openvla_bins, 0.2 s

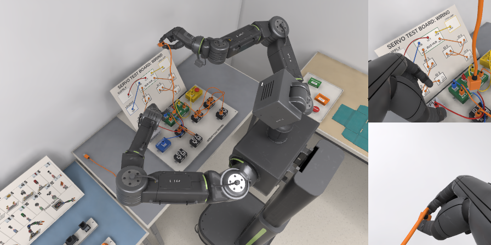R -75 -288 964, -83 15 54, -44 -76 -47, 2, tips 13 29 105, 13 49 106, 5 38 53, -9 35 48, -18 35 43. L -104 -34 1200, 35 31 88, 53 72 -46, 22, tips 12 -15 105, 13 -63 106, 6 -37 62, -8 -34 56, -18 -33 50. Base. Camera 2067, -2 -55 -84

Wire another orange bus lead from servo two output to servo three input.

128 128 128 128 128 128 0 128 128 128 128 128 128 128 128 128 128 128 128 128 128 128 128 128 128 128 128 127 68 128 128 128 128 128 128 128 128 128 128 128 128 128 128 128 128 128 128
